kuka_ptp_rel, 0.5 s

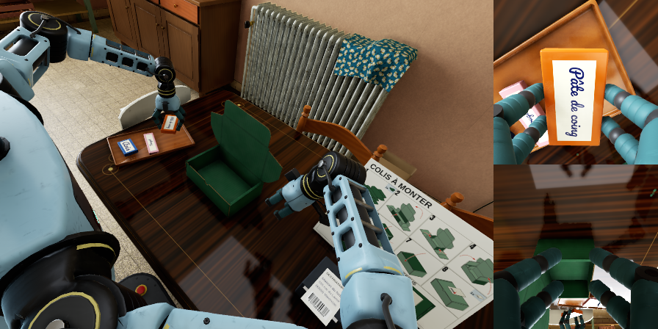R joints 100 57 -104 99 -65 68 35, 489 -176 190, 0 42 -91, -100 -2 -1, 25, tips 19 -21 131, 19 20 131, -19 21 131, -19 -21 131. L joints 99 61 -121 87 -84 68 -19, 498 378 76, 0 0 -100, 74 -67 0, 50, tips 19 32 131, 19 -34 131, -19 -34 131, -19 32 131. Torso joints 672. Base. Camera 125 -350 715, 53 44 -72, 73 -67 13

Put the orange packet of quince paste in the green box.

R: PTP_REL {A1 0.11, A2 0.03, A3 0.06, A4 -0.01, A5 0.08, A6 0.14, A7 0.01}
R: GRIP(25.6)
L: PTP_REL {A1 2.71, A2 -2.67, A3 -1.89, A4 2.97, A5 0.77, A6 0.07, A7 14.34}
L: GRIP(35.2)
SET_torso({t1 -1.2})
